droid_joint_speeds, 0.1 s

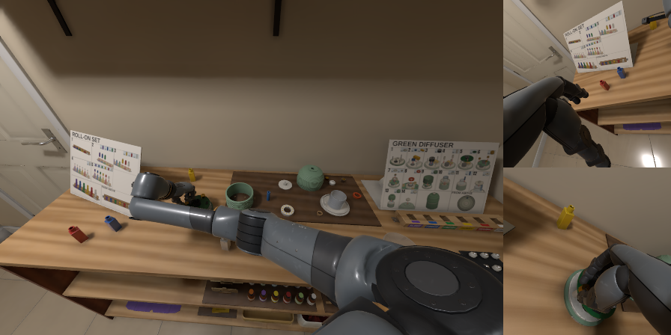R joints 59 -2 -50 50 9 -98 103, 666 9 60, 0 0 -100, 60 -80 0, 9, tips 17 34 124, 25 60 124, 6 60 124, -13 42 57. L joints -6 57 37 135 67 -99 20, 427 427 292, 0 1 -100, -100 0 0, 96, tips 17 13 122, 29 -106 123, 6 -107 125, -18 -107 121. Torso joints 704. Base. Head -25 38. Camera 128 -37 611, 71 -33 -62, -43 -90 0

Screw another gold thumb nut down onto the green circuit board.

[0.00, 0.00, 0.00, 0.00, 0.00, 0.00, 0.00, 1.00, -0.002, -0.056, 0.019, 0.010, 0.024, 0.004, 0.000, 0.023, 0.007, -0.001, 0.012, -0.002, 0.00, 0.00, 0.00, 0.00, 0.00, 0.00, 0.00, 0.00, 0.000, 0.000, 0.000, 0.000, 0.000, 0.000, 0.000, 0.000, 0.000, 0.000, 0.000, 0.000, 0.000, 0.000, 0.000, 0.00, 0.00, 0.00]
